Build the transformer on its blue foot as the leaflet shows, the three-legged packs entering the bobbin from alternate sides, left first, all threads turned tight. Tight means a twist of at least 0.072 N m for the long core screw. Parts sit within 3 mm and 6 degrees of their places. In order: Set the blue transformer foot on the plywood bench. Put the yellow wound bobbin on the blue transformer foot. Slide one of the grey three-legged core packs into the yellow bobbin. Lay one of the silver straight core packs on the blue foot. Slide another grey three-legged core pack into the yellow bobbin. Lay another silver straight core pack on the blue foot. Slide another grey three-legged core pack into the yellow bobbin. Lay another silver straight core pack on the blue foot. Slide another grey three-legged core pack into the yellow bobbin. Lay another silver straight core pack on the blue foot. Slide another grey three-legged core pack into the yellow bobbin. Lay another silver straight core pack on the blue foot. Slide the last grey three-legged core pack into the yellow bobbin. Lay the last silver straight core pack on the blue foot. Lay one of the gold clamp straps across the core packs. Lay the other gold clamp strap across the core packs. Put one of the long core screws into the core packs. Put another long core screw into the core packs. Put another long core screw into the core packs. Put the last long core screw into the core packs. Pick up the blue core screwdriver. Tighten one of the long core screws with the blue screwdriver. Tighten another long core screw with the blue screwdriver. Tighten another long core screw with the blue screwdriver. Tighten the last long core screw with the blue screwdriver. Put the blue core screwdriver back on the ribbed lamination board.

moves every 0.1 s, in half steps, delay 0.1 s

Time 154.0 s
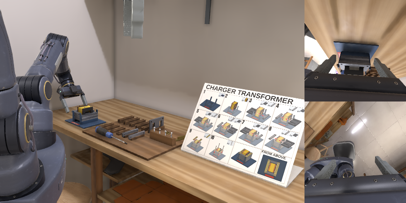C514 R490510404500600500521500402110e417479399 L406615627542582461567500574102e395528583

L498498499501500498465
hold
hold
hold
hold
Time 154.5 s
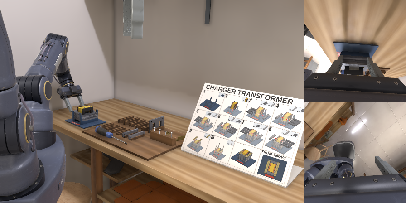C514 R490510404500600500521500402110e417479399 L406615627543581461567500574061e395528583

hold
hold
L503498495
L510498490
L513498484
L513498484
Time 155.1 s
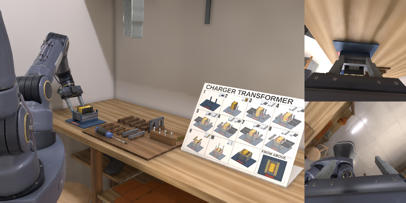C514 R490510404500600500521500402110e417479399 L407615625543581461567500574060e396526583

L511498488
hold
hold
hold
L487476507504498502540
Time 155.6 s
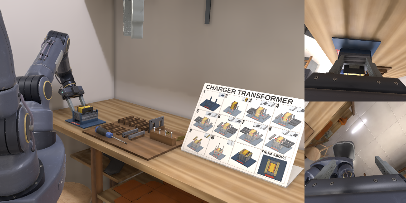C514 R490510404500600500521500402110e417479399 L409615624543582461567500574060e397525582

L484456512506498506540
L513446484515500515540
L555452448524500524540
L579468429528500528531
L587488426528500528500
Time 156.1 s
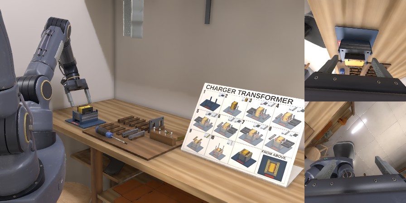C514 R490510403500600500520500402110e417479399 L417605617530592475567498574108e403505568

L587506431525500529500
L591514431527500530500
L590518433528500528500
L593520432528500528500
L590518433526500528500
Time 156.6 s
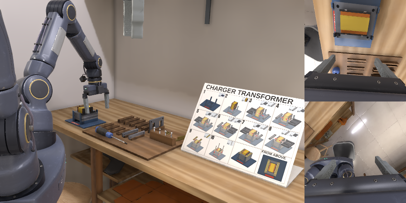C514 R490510404500600500521500402110e417479399 L441609599504600499567498574110e414494551

L593514432527500530500
L590506433529498531500e598508439
L591500431530498532500e608516424
L587492431530500534500
L590490425530500537500
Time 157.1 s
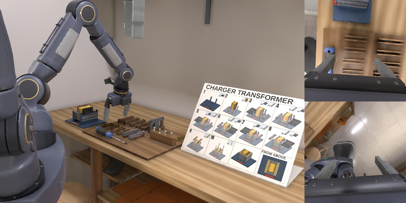C514 R490510404500600500521500402110e417479399 L465610581475594525568499574110e440496533

L584494423530500534500
L572500425527500530500
L553506440519500524500
L536510458512500516500
L517508477507500508500
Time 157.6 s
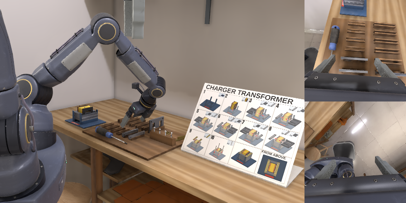C514 R490510403500600500521500402110e417479399 L482611564454578543568500573110e461510512

L504502493
hold
hold
hold
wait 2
L499500502
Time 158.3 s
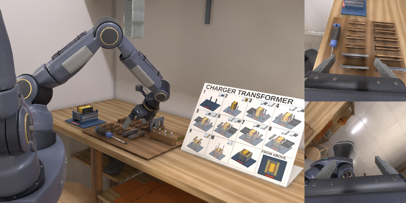C514 R490510403500600500521500402110e417479399 L483611563453576544568500573110e462511511

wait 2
L497498501
hold
L490508506
L480528516
L472540523
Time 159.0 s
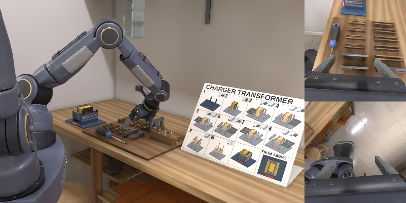C514 R490510403500600500521500402110e417479399 L482612564453576544568500573110e463512512

L473538522500498500500
L481526515
hold
L497502501
hold
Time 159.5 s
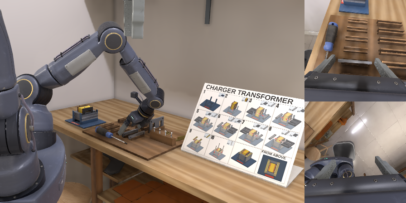C514 R490510403500600500521500402110e417479399 L478620568452576544567500574110e464515514

hold
L498498499500500500496
hold
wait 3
L499500502500500500496
hold
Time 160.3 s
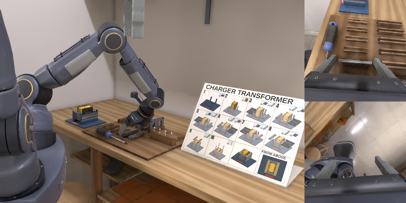C514 R490510403500600500521500402110e417479399 L478620569452576544567500574102e464515514

L498498499500500500496
L498498499
L498498499500500500496
hold
L497500501500500500496
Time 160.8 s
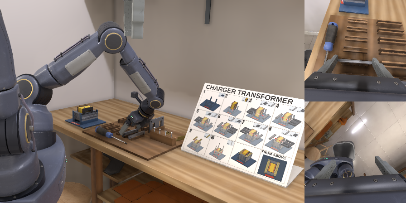C514 R490510403500600500521500402110e417479399 L478620568452576544567500574096e465515514

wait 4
L497474501
L496452503498504499500
L485450510496518495500
L475466521492534494500
L464480533488550493500e438442526
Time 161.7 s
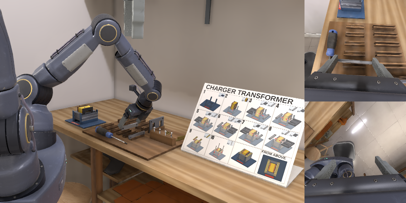C514 R490510403500600500521500402110e417479399 L475611571460579547576500564096e457505514

L460488537485560494500
L456494536480564496500
L460496528478564499500
L464498526476562503500
L465498522475562505500
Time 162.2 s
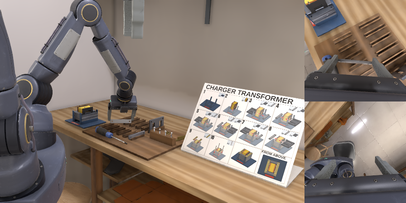C514 R490510403500600500521500402110e417479399 L465610580489589545599506512096e437492527

L466500521473562508500
L467500519472562510500
L468500517472560514500
L469500515473560517500
L470500514474562520500
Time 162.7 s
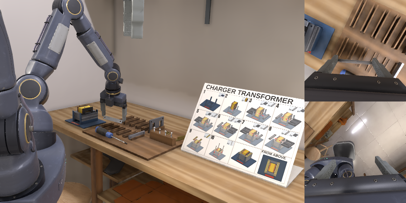C514 R490510404500600500521500402110e417479399 L457610585499597524589512455096e418491544

L470500514473562522500
L470500514474560523500
L470500514478560524500
L468498513479562527500
L469498515480560528500
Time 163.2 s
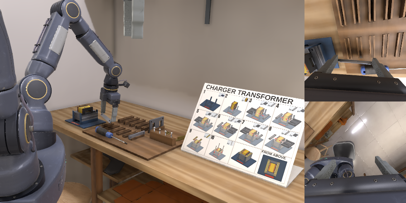C514 R490510404500600500521500402110e417479399 L449611589485599505548512413096e416495552

L467498519482562529500
L467498519487562529500
L466498521490562527500
L466496525492562528500
L464498529497564528500
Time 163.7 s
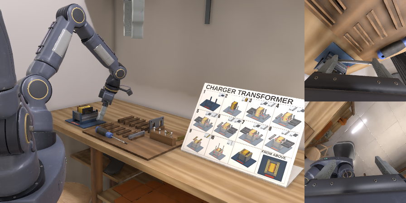C514 R490510404500600500521500402110e417479399 L441611595463592509490505401096e420499556

L465498531500564525500
L462500532504562522500
L462500534505560521500
L470502527506548514500
L479500518506534510500
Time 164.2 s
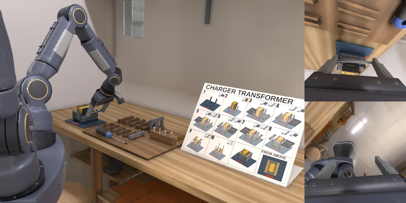C514 R490510404500600500521500402110e417479399 L432611603457584533439500420096e420499555

L488498510503518506500
L495498502
hold
hold
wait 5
L494502503501506498500
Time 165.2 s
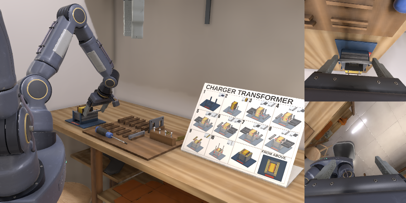C514 R490510404500600500521500402110e417479399 L431611604457582538433500426096e420499555

L488508510501512498500
L483508511
L484506509500504500500
L489502503
L494500499
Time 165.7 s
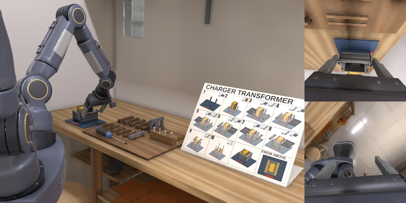C514 R490510404500600500521500402110e417479399 L428613607460582541429500430096e419499556

L493498501502494501500
L493500505500490500500
L494504503500492500500
L497506501
L498504499
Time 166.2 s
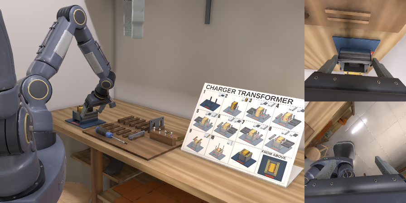C514 R490510404500600500521500402110e417479399 L427614608458582539432500426096e420500556

L498506499
hold
L497504501
L496500503
L494500503
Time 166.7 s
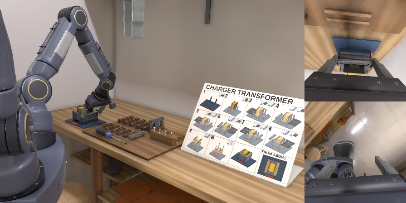C514 R490510404500600500521500402110e417479399 L426615608458582539432500426096e421500557

hold
hold
hold
L498500499500500500510
hold
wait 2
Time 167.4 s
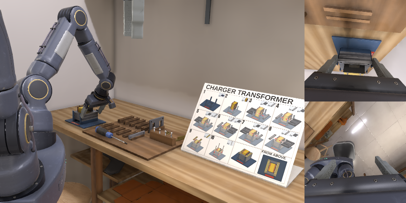C514 R490510404500600500521500402110e417479399 L426615609458582539433500426105e421500557

L498498499
hold
L503498495
L512496486
L516496483
hold
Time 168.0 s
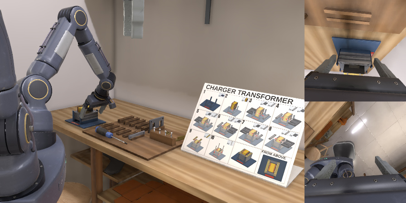C514 R490510404500600500521500402110e417479399 L428615607458582539433500426106e421500556

L500500496
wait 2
L498498499500500500460
L498498499500500500460
L498498499500500500460
hold
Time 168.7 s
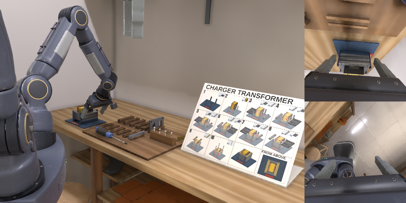C514 R490510404500600500521500402110e417479399 L428615606458582539432500426106e421500556

hold
L498498499501500498468
hold
L498498499500500500500
hold
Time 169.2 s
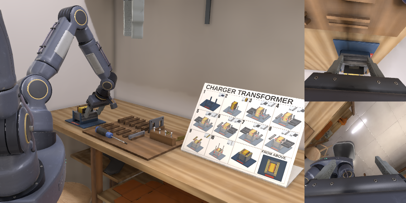C514 R490510404500600500521500402110e417479399 L428614606458582539432501426066e421500556

hold
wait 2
L496500500
L490502506
L487502507499498502500
L493500505
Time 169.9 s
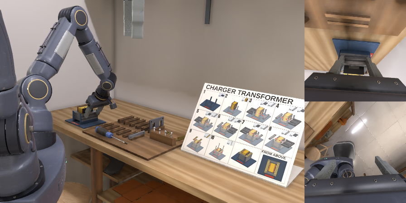C514 R490510404500600500521500402110e417479399 L427615607457582538433500426060e421500557

L497498501500500500500
hold
hold
L520482484500500500540
L544468469500500500540
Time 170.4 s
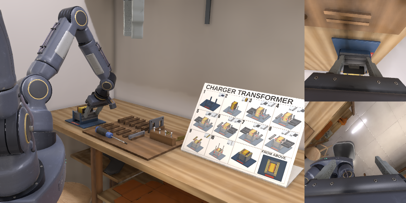C514 R490510404500600500521500402110e417479399 L428614607457582538433499426060e421500556

L577470462499500497540
L601478463497500496540
L616484465497500496540e543518500
L618486465499500497536e547524500
L619486464497500496500
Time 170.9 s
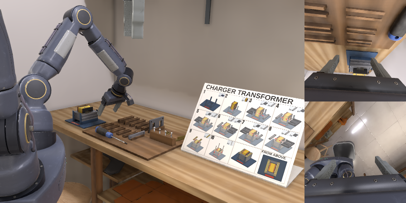C514 R490510404500600500521500402110e417479399 L454608598459583537433500426100e429502554

L619484464
L618484465496502498500
L615486466497502496500
L614484468
L616484465499500497500
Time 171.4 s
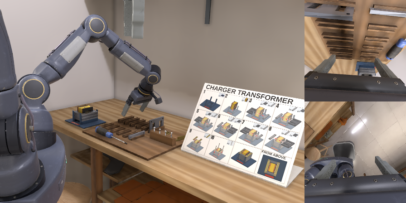C514 R490510404500600500521500402110e417479399 L486604589461585535432500426110e445511551

L615486466497500496500
L606486471
L584488474499500497500
L558492481499502497500
L530494491
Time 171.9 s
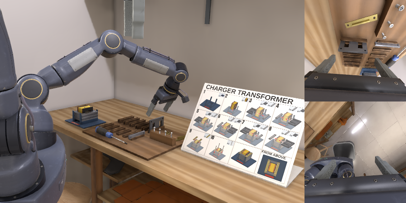C514 R490510403500600500521500402110e417479399 L511601581463586534432500426110e460524545

hold
hold
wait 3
L499500502
hold
hold
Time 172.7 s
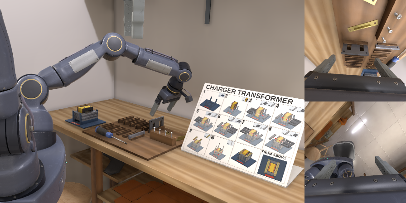C514 R490510403500600500521500402110e417479399 L512601581463587534432500427110e461526544

hold
L488520510500498500500
L479542518
L476546519
L481536515
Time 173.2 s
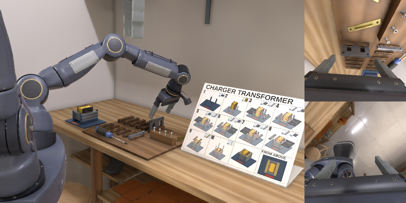C514 R490510404500600500521500402110e417479399 L510607584463586534433500426110e461527547

L490518506
hold
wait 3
L498498499500500500460
L498498499500500500460
L498498499500500500460
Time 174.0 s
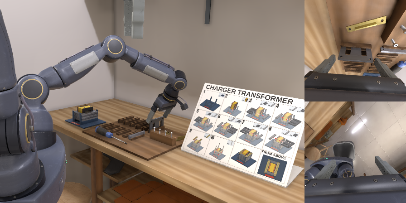C514 R490510404500600500521500402110e417479399 L508611585463586534433500426110e461528547

hold
L497498501500500500460
L497500501501500498460
L497500501501500498490
L498500499500500500490
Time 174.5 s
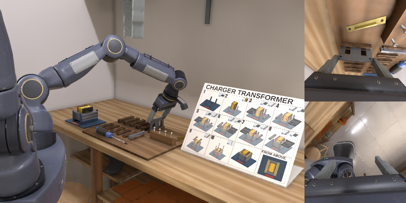C514 R490510403500600500521500402110e417479399 L508611585463587534433500426096e460527547

L498500499500500500490
hold
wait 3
L498474499
L498450499
L497432501
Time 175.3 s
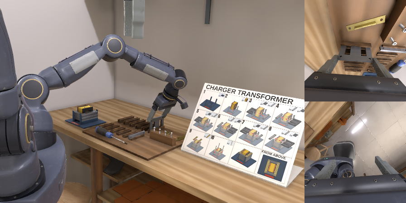C514 R490510404500600500521500402110e417479399 L508606585463587533433500426096e459525547

L494436499498494499500
L480458499497476494500
L466484500494458490500
L452498501491444486500
L450500500493440483500
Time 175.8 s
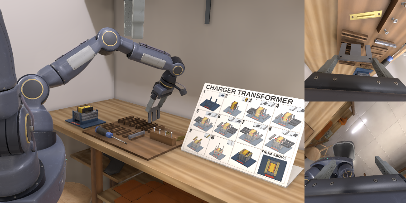C514 R490510404500600500521500402110e417479399 L502598585462590520455500411096e453520550

L449502502494436481500
L451502503495436479500
L452502504497436480500
L451500503501434480500e441466521
L452500504503436481500
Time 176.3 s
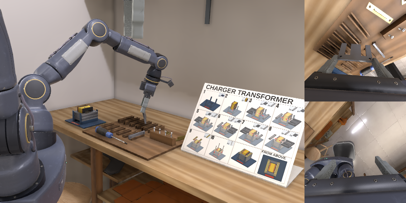C514 R490510404500600500521500402110e417479399 L489599586475597498513501401096e439511556

L453500507505436482500
L452500509508436481500
L452500509509436482500
L452498509511438483500
L451500510512436486500
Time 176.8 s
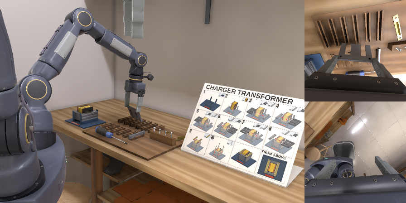C514 R490510404500600500521500402110e417479399 L477600589494600496566501425096e424500555

L452500513516436488500
L450500514517436489500
L450498514518436492500
L448498513517438493500
L448498513521436495500
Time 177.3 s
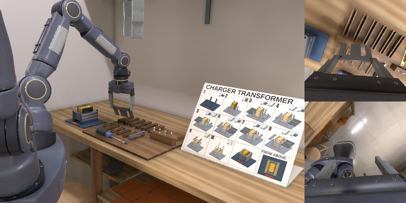C514 R490510404500600500521500402110e417479399 L464601593502599510597501475096e416493549

L446498512522436498500
L445498514521436500500
L445500514519438503500
L443500513518436505500
L442498510519436508500
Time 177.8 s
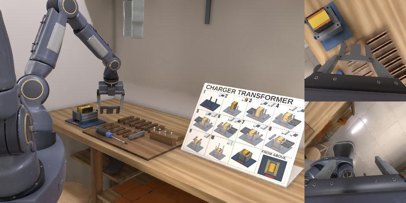C514 R490510404500600500521500402110e417479399 L449602597490596526594501533096e416490543

L441498509518438509500
L443498508517440511500
L453498507513450509500
L469498504510466507500
L481498501505482503500
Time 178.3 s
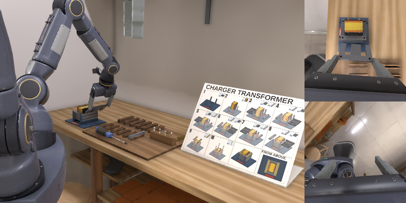C514 R490510404500600500521500402110e417479399 L437602599469591528569501573096e422491541

hold
hold
L499496497
L498498499
L492502502502506501500
L485506508502510501500
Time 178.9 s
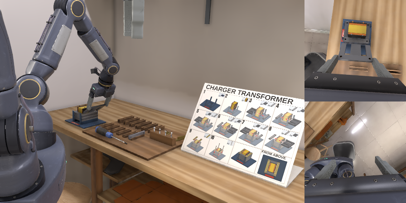C514 R490510404500600500521500402110e417479399 L436602599469590529568500573096e422491541

L483506511
L484504512
L490502506
L493500501
L493500501500496500500
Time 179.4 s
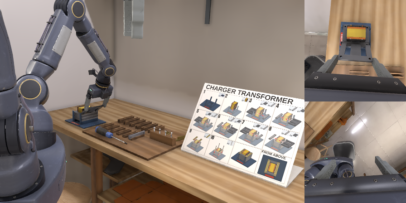C514 R490510404500600500521500402110e417479399 L433604602469590530570500571096e422491542

L495504504500490500500
L499510502
L504514497
L506520494
L506524494
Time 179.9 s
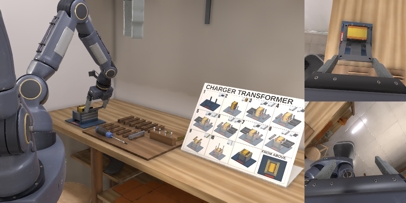C514 R490510403500600500521500402110e417479399 L433607602467590529567500574095e426493543

L504526493
L503528495
L500524496
L498516499
L494506503
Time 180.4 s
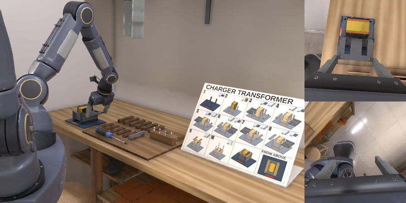C514 R490510404500600500521500402110e417479399 L434613601468590529567500574096e430496544

L486500509
L478498516
L474498520
L472498523
L471498525
